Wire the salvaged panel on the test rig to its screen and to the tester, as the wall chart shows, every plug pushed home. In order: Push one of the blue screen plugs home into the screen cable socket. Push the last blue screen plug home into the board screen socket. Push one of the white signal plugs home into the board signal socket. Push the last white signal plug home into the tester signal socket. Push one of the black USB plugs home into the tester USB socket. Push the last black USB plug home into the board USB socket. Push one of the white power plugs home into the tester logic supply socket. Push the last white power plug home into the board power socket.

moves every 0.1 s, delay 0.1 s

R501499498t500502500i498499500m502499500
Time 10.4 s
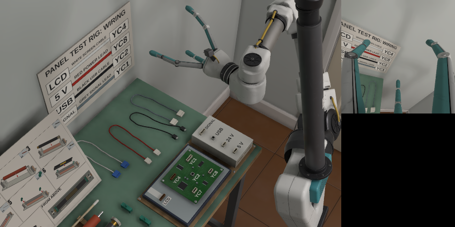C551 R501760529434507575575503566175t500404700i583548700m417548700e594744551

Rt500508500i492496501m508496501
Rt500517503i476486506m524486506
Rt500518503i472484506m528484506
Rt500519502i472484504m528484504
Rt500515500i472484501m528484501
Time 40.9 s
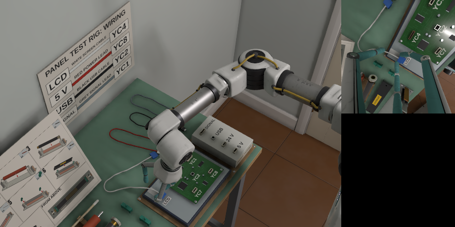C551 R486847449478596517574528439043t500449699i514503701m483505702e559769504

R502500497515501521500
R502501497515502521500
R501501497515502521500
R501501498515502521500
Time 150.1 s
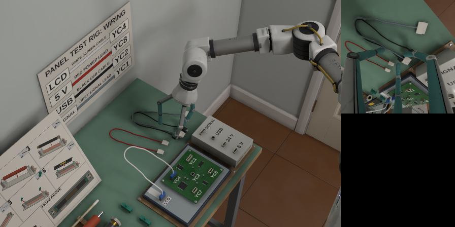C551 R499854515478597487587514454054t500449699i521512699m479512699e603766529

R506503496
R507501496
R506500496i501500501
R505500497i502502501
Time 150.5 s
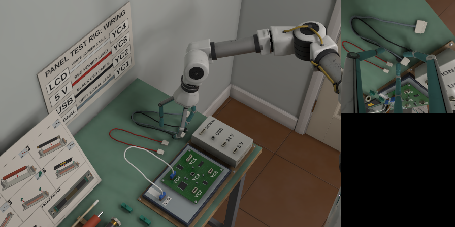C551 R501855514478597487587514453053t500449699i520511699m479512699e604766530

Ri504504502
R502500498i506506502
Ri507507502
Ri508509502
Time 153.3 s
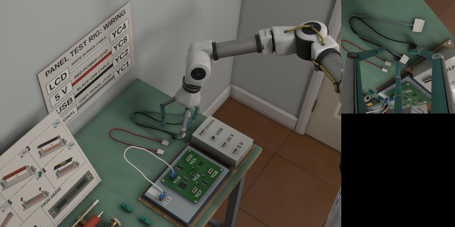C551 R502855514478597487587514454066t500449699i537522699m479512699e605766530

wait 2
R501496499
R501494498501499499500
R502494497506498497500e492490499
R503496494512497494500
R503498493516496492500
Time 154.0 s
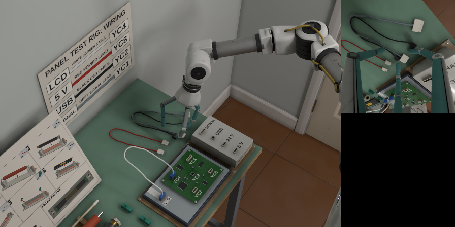C551 R502854514480597489588513455066t500449699i537522699m479512699e603763530

R504499493516496492500
R503500495512497494500
R502499497507498496500
hold
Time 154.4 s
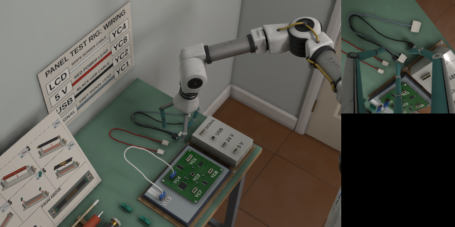C551 R504854513487599503591513460066t500449699i537522699m479512699e597760528

hold
hold
hold
Ri493496500
hold
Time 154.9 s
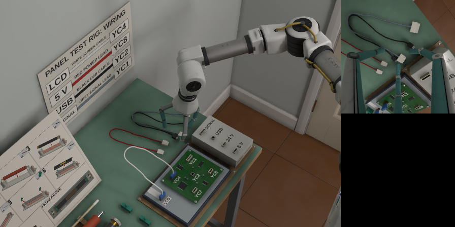C551 R504854513489599505591512461066t500449699i537522699m479512699e596760528

Ri493496500
Ri494496500
Ri494496500
Ri494496500
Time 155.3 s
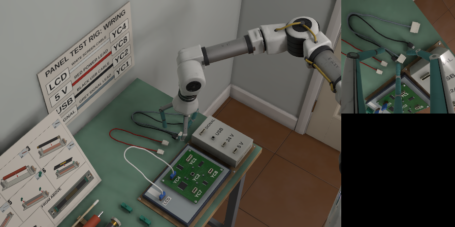C551 R504854513489599505591512461059t500449699i528516699m479512699e596760528

Ri494497500
hold
Ri498499500
hold
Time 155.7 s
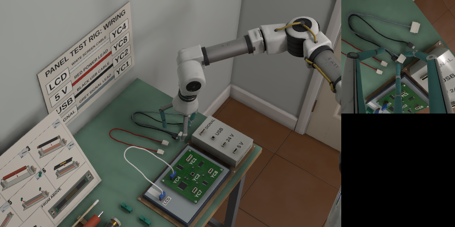C551 R504854513489599505591512461054t500449699i521513699m479512699e596760528

hold
R501501498
R501504498
R502507499
R502507500
R504505502
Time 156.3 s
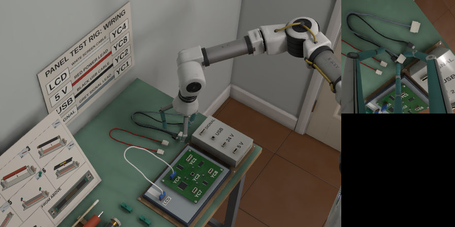C551 R504856513489599505591512461054t500449699i521513699m479512699e596761528

R505502505
R507500506
R507499507
R506499505
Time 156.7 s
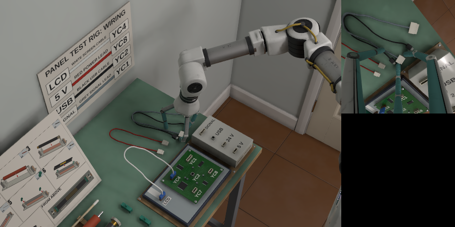C551 R505857515489599505591512461054t500449699i521513699m479512699e598761529

R504499503
hold
R501498500
hold
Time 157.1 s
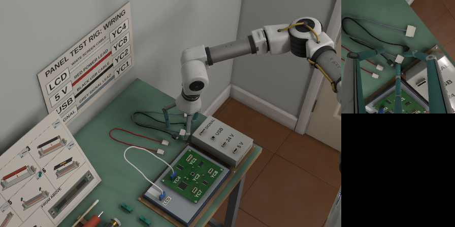C551 R507857516489599505591512461054t500449699i521513699m479512699e599761529

hold
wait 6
R499499498500496500500
R497499498500492500500
R495499498500490500500
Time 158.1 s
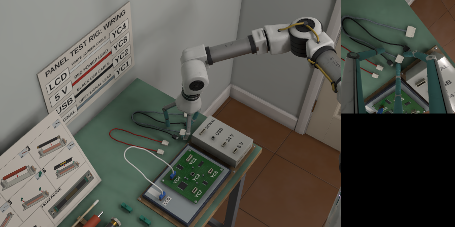C551 R506857516489599505592512464054t500449699i521513699m479512699e599761529

R495499499500491500500
R495499499
R495499500
R495499500
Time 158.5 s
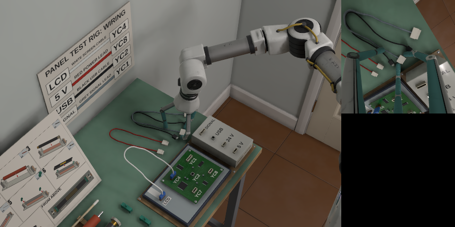C551 R505857516488599503595512471054t500449699i521513699m479512699e598762528

R495499500
hold
hold
hold
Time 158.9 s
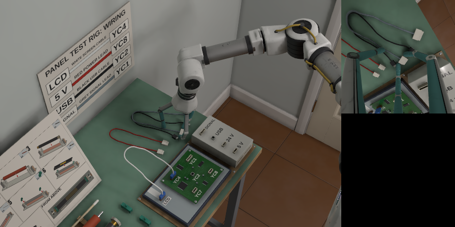C551 R503857517488599503595512471054t500449699i521513699m479512699e597762528

hold
R500498499
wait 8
Ri495497500m505497500
Ri496497501m504497501
Ri496497501m504497501
Ri495497501m505498501
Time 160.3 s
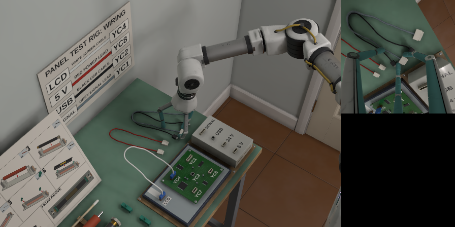C551 R503857517488599503595512471050t500449699i519510700m481510700e597762528

hold
Ri493498500m507498500
Rm507498499
hold
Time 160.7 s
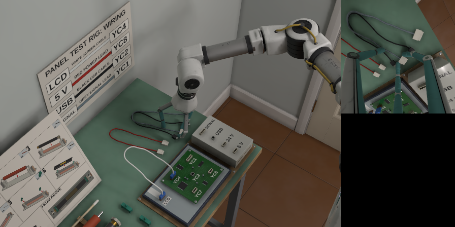C551 R503856517488599503595512471048t500449699i518509702m482510702e597762528

hold
R500497499
R500495498
R500493498
R501491498
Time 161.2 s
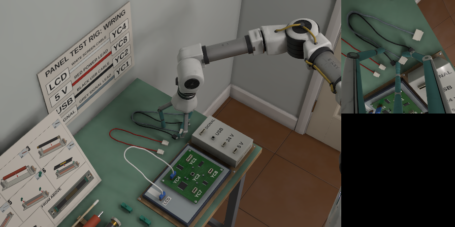C551 R503856517488599503595512471048t500449699i518509702m482509702e597761528

R501490499
R501491499
hold
hold
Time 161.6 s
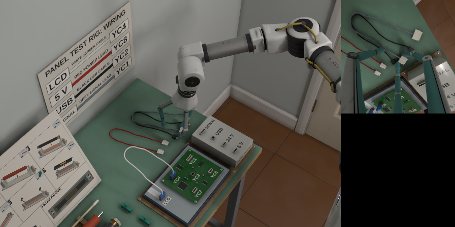C551 R503854517488599504595512471048t500449699i518509702m482509702e597760528

hold
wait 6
R500496498
R500493498
R500488498
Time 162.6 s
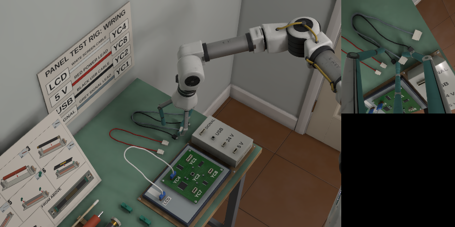C551 R503853517488599503595512471048t500449699i518509702m482509702e597760528

R500482498
R499474497500502500500
R498467495500504499500
R499464489499508498500
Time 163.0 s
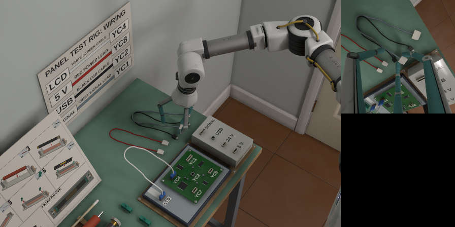C551 R503848516488599504595512470048t500449699i518509702m482509702e598758529

R500465481499510497500
R503471470498512496500
R505477461498514495500e487486495
R508484455498515495500e487491495
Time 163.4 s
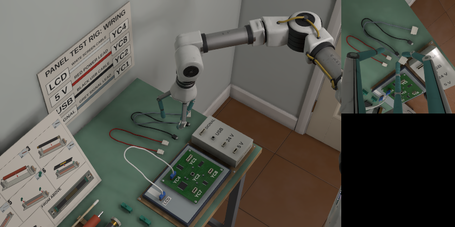C551 R503837511491600503591509460048t500449699i518509702m482509702e595753528

R509489453498515495500e485494494
R511495452498515496500e488498495
R512499452498514496500
R512506456498512496500
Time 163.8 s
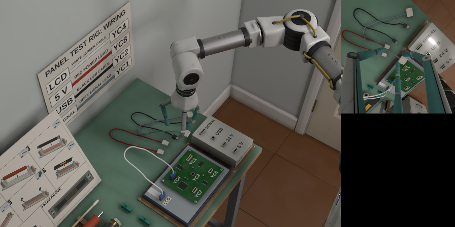C551 R506835496497600502584504446048t500449699i518509702m482509702e590751526

R511511463498509497500
R509514473
R506513482
R504509490
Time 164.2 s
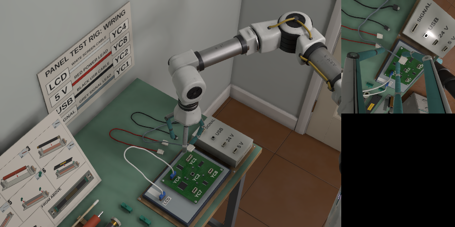C551 R509838485500600500578500438048t500449699i518509702m482509702e587753525

hold
hold
hold
hold
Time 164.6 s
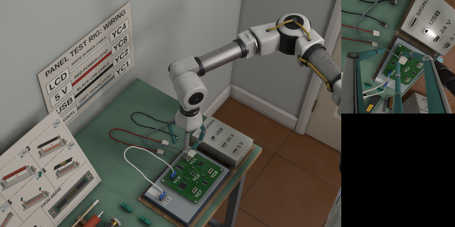C551 R509840484500600500578500438048t500449699i518509702m482509702e587754525

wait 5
R500504499
R500508499
R500513499
R500514499
R500512499501501500500
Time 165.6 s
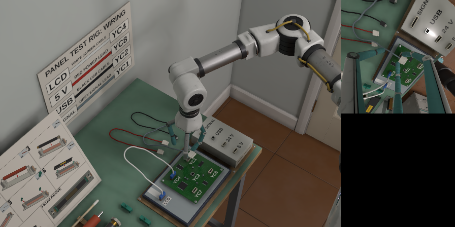C551 R509843484500600500578500438048t500449699i518509702m482509702e587756525

R500509499
R500506499
R500505499
R500505499
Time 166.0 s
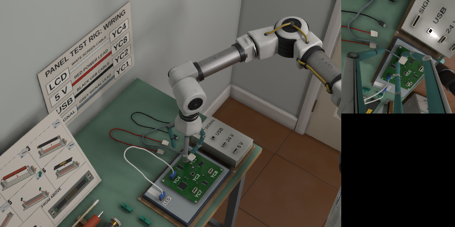C551 R509846484500600500578500437048t500449699i518509702m482509702e586757524

hold
R501504499
hold
hold
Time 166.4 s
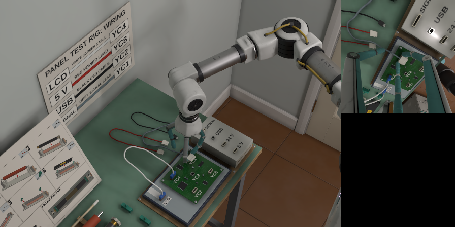C551 R509847484500600500578500437048t500449699i518509702m482509702e586757524

hold
R501497499
R501493499
R500489499
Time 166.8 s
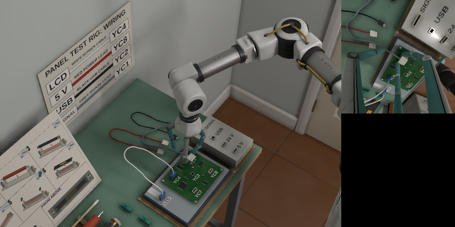C551 R509847484500600500578500437048t500449699i518509702m482509702e586757524

R500486498
hold
hold
hold
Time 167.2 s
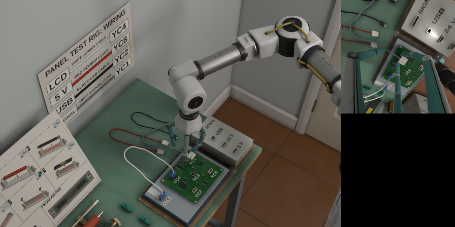C551 R509844484500600500578501437048t500449699i518509702m482509702e587756524

R501498499
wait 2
Ri480490493m520490494
Ri479490493m521490494
Rm521492494
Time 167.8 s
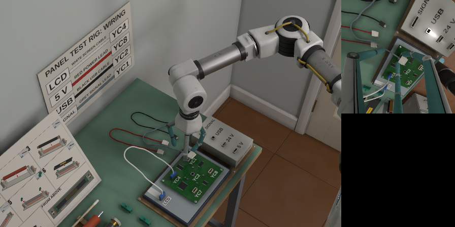C551 R509843484500600500578500437045t500449699i517505702m483505701e587756524

Ri479498494m519499495
hold
hold
hold
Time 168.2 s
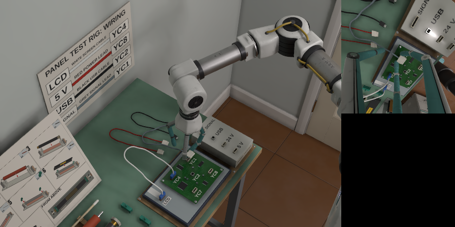C551 R509843484500600500578500437044t500449699i517504701m483503702e587756524

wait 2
R500499498503499504500
R501499498507499509500
R501499498511499514500
R502500498514500517500e514491507
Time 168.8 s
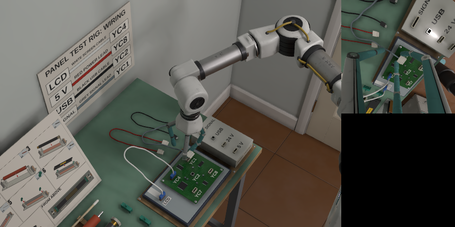C551 R509844484495600504578507438045t500449699i517504702m483503702e588755525

R502500497515500519500
R501501497515499520500
R501501497515499520500
R501501497515499520500
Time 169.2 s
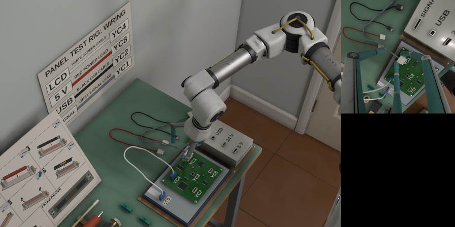C551 R508844485475595520574532441045t500449699i517504702m483503702e591753526

R501502497516500520500
R501502497516500520500e495507498
R500502497516499521500
R500502498515499520500
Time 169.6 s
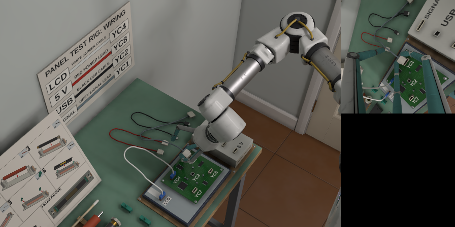C551 R507844486456583535565556449045t500449699i517504702m483503702e590755526

R501504497512499517500
R501505497509500513500e492512496
R502506497e495510497
R503507497e497507498
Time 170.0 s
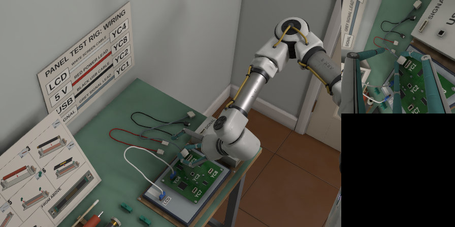C551 R506845486443569545554573458045t500449699i517504702m483503702e587759524

R505506496
R507504495
R506501494500500499500
R505498495498500497500
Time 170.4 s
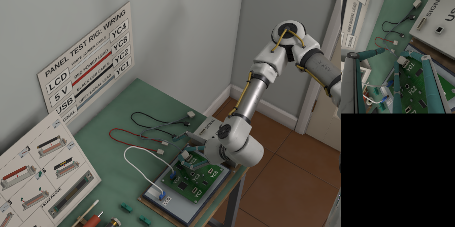C551 R507847485442567546553574459045t500449699i517504702m483503702e586760524

R504496496495500493500
R503495497493500490500
R502494498490500485500
R501494498487500482500
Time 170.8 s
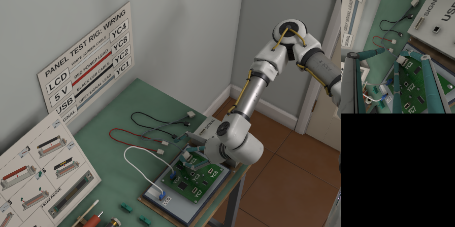C551 R508846484446573543558569456044t500449699i517503701m483503701e588758525

R500494499485500480500e513483506
R499495500484500479500e511486505
R498495500483500479500e508490503
R497495501483500479500e505495502
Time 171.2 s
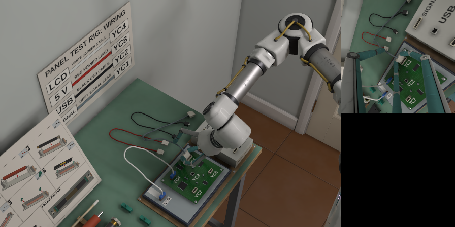C551 R509846484463588531570548447044t500449699i516502701m482501701e590753526

R496496501483500479500e500499500
R496497502484500479500e495502498
R495497502484500479500e492505497
R495498502484500480500e487507494
